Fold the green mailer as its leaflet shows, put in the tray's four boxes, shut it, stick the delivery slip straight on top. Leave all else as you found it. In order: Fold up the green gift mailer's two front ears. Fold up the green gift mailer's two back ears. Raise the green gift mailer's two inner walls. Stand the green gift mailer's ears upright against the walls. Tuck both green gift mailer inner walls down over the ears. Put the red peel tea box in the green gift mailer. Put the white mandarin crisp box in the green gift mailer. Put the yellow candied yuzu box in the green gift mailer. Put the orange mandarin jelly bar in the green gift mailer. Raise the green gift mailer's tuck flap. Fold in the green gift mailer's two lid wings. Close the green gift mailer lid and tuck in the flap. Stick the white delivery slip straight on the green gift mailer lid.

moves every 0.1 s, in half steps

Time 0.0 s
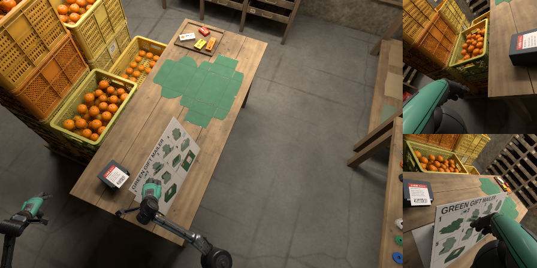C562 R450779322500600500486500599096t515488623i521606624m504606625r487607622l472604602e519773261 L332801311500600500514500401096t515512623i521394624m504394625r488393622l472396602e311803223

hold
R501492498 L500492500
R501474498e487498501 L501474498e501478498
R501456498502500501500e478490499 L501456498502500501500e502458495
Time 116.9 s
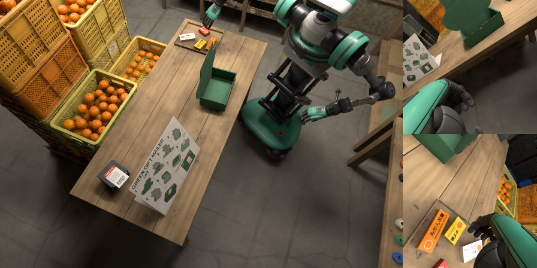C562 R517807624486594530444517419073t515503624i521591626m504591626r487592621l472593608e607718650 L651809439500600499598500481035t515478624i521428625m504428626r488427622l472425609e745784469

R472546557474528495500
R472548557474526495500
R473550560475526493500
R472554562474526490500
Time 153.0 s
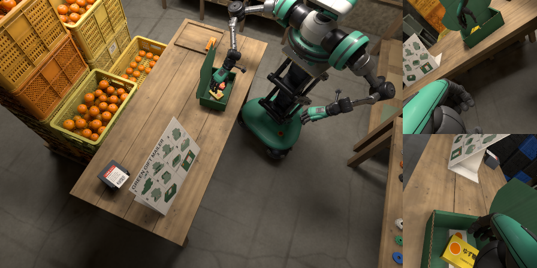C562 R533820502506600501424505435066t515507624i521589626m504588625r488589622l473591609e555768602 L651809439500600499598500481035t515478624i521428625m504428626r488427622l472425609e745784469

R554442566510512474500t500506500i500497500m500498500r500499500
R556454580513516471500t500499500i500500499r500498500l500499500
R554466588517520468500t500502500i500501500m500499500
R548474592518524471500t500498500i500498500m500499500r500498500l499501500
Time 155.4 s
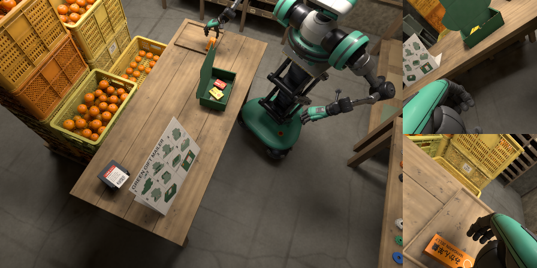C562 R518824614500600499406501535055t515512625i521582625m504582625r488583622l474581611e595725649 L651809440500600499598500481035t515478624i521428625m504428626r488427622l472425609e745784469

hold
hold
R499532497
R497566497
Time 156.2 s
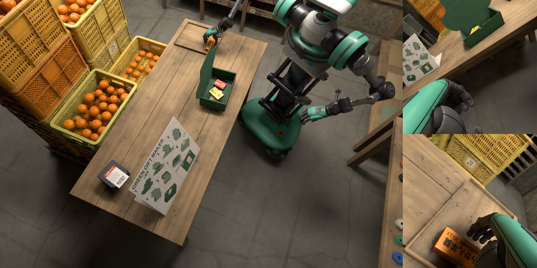C562 R517840613500600500407500536055t515512625i521582625m504582625r488583622l474581611e586733646 L651809439500600499598500481035t515478624i521428625m504428626r488427622l472425609e745784469

R486506507t500505500i500495500m500495500r500495500l499501498
R487508505i500495500m500495500r500495500l499504498
R492512503t500499500i500495500m500495500r500495500
R497510501t500498500i500495500m500495500r500495500l499498499
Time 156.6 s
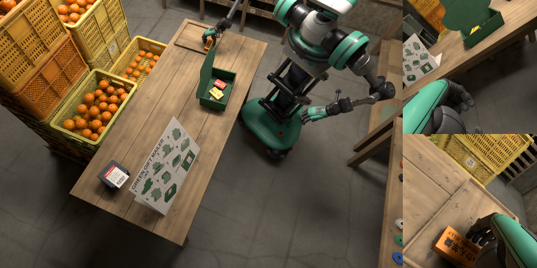C562 R514842614500600500407500536047t515514625i521575625m504576625r488577622l473585609e585735646 L651809439500600499598500481035t515478624i521428625m504428626r488427622l472425609e745784469

R500506500i500495500m500495500r500495500
Ri500495500m500495500r500495500l500495500
Ri500495500m500495500r500495500l500494500
Ri500495500m500495500r500495500l500494500
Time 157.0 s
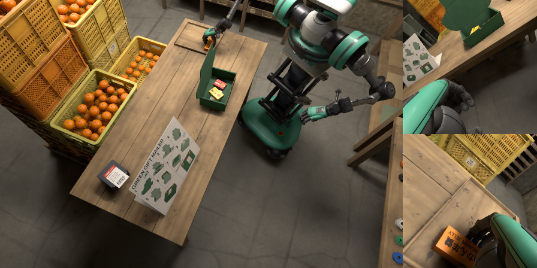C562 R514843614500600500407500536042t515513625i521569626m504569625r488570622l473577609e584735645 L651809439500600499598500481035t515478624i521428625m504428626r488427622l472425609e745784469

Ri501500500m500495500r500495500l500495500
Ri500502500m500495500r500495500l500495500
Rt500505500i500498500m500499500r500494500l500492500
Rt500511499i500494499m500499499l500491500
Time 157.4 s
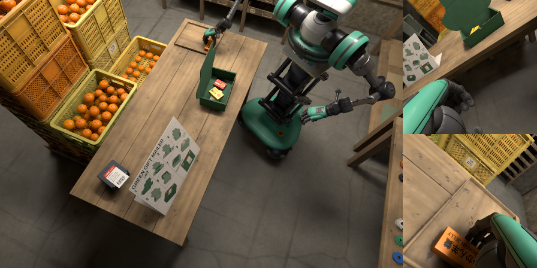C562 R514843614500600500407500536040t515512625i521568626m504566626r488565622l473569609e584735645 L651809439500600499598500481035t515478624i521428625m504428626r488427622l472425609e745784469

Rt501517497i500491498m500498498r500498499l500493500
Rt500517497m500497498r500497499
R500494500t500516498
R500466500t499515498i499493498r500497499
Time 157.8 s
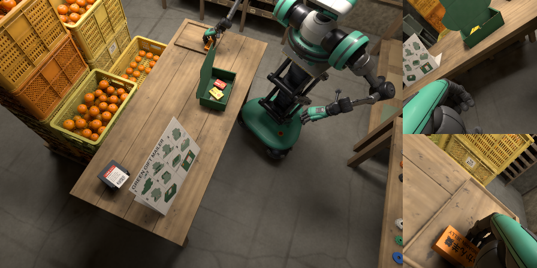C562 R514842614500600500407500536038t516515624i521567625m504567625r487565622l473564609e584735646 L651809439500600499598500481035t515478624i521428625m504428626r488427622l472425609e745784469

R503436497500498500500
R516422490504494491500
R531424479508490482500
R543430467510486474500
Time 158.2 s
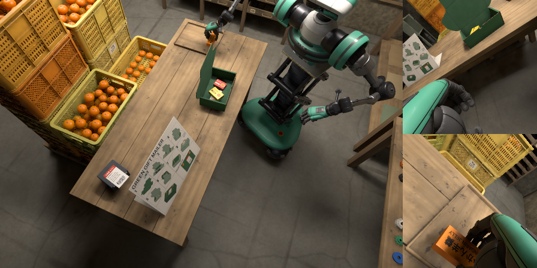C562 R519827611508600504405507531038t516515624i520567625m504567625r487565622l473564609e591728647 L651809439500600499598500481035t515478624i521428625m504428626r488427622l472425609e745784469

R551434460511484470500e522480505
R555436450510482469500e513488501
R555438441507480470500e503494499
R555444433506480472500
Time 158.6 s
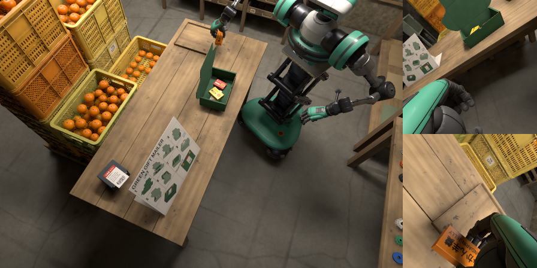C562 R532813600528595512405525519038t516515624i520567625m504567625r487565622l473564609e594724648 L651809439500600499598500481035t515478624i521428625m504428626r488427622l472425609e745784469

R553448425503480473500
R550456417502480477500
R544462412500480480500t498514498i500492498
R540470406498482484500
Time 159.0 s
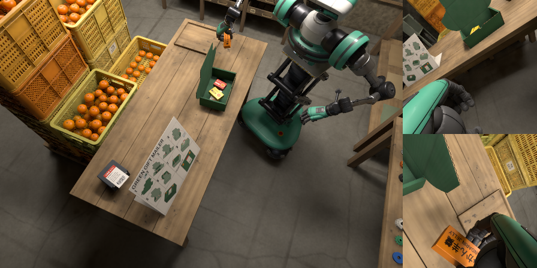C562 R542804583540590518408539506038t515515624i521567625m504567625r487565622l473564609e588728646 L651809439500600499598500481035t515478624i521428625m504428626r488427622l472425609e745783469

R536476402495482487500
R530484399493480492500
R525490397490480498500
R518498396488480501500
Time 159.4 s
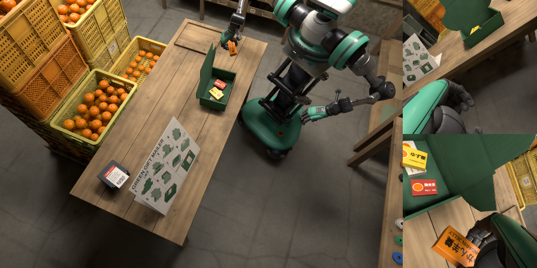C562 R548801562541589520410543491038t515515624i521567625m504567625r487566622l473564609e575739639 L651809439500600499598500481035t515478624i521428625m504428626r488427622l472425609e745784469

R510504395488478503500
R503510396486478507500
R497516400482476510500
R488524409480474515500
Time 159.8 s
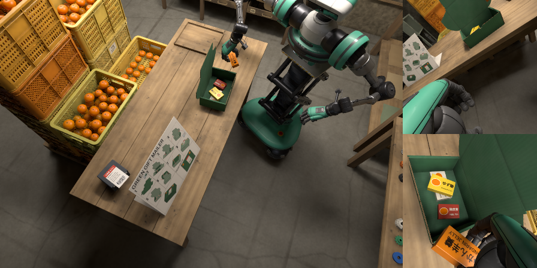C562 R548804540532593516411536471038t515515624i521567625m504567625r487566622l473564609e563752627 L651809439500600499598500481035t515478624i521428625m504428626r488427622l472425609e745784469

R482528419481474518500e479530464
R476532432482474520500
R468532444482472520500
R464534459484472521500
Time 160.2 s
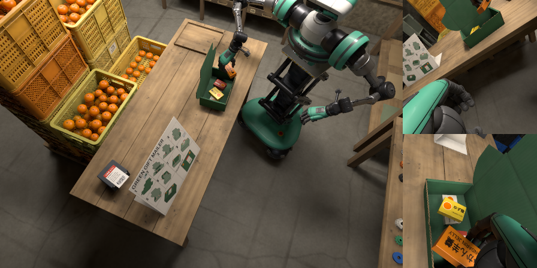C562 R542811526516598509415519450038t515515624i521567625m504567625r487566622l473564609e560758620 L651809439500600499598500481035t515478624i521428625m504428626r488427622l472425609e745784469

R458536472484474521500
R455536482484472521500
R456532491485474519500
R470520498490484513500
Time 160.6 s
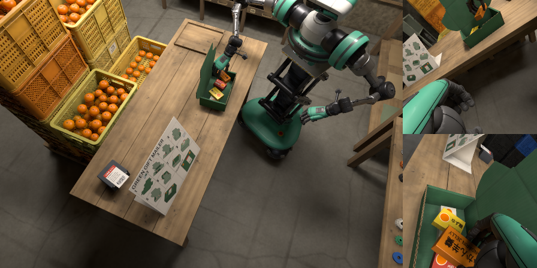C562 R533817522503600502424503436038t515515624i521567625m504567625r487566622l473564609e561760622 L651809439500600499598500481035t515478624i521428625m504428626r488427622l472425609e745784469

R488508501
hold
hold
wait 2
Rt498514498m500497499r501496498
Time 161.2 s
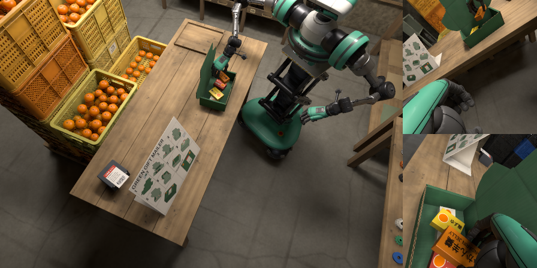C562 R532819522500600500425500434038t515515624i521567625m504567625r487566622l473564609e562759623 L651809439500600499598500481035t515478624i521428625m504428626r488427622l472425609e745784469

R499498502
hold
hold
Rr500497499
hold
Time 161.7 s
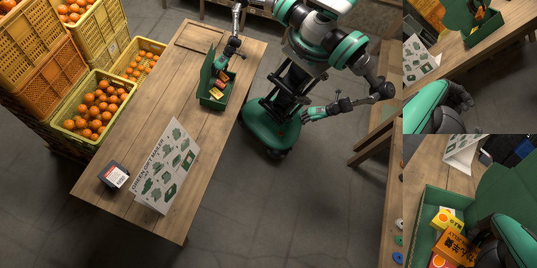C562 R531819522500600500425500434038t514515624i521567625m504567625r488566621l473564609e562759623 L651809439500600499598500481035t515478624i521428625m504428626r488427622l472425609e745784469

R500516500
R502546501
R502566501
R502568501
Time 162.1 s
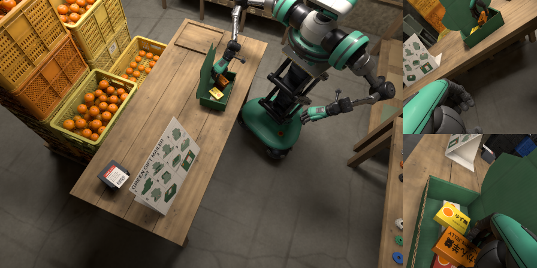C562 R531829522500600500425500434038t514515624i521567625m504567625r488566621l473564609e562762622 L651809439500600499598500481035t515478624i521428625m504428626r488427622l472425609e745784469

R500558500
R500544500
R502526501
hold
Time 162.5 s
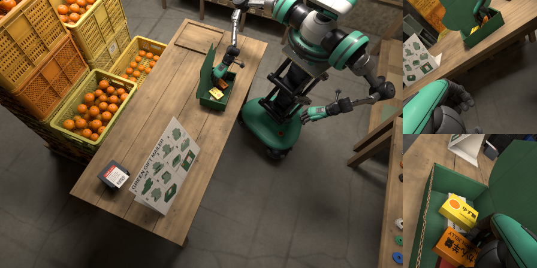C562 R531837522500600500425500434038t514515624i521567625m504567625r488566621l473564609e562766621 L651809439500600499598500481035t515478624i521428625m504428626r488427622l472425609e745784469

R502502501
R502502501500498500500
Rt500514498
hold
R500502500t500507499i500496499m500499500r500498500 L480498491507494499500
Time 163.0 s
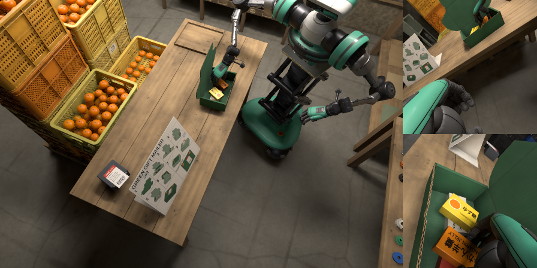C562 R531837522500600500426500433038t514515624i521567625m504567625r488566621l473564609e563766621 L651809439500600499598500481035t515478624i521428625m504428626r488427622l472425609e745784469

R500504500t499500500i500499500m500499500r500500501 L442496474514484498500
R500504500t500499500i500501500m500501500r500501500l500501500 L413492460519476497500t500499500i500501500m500501500r500501500l500501500
Rt500499500i500502500m500502500r500502499l500502500 L403484458518472499500
R499500502t500498500i500502500m500503500r500503499l500503500 L406474464514470502500
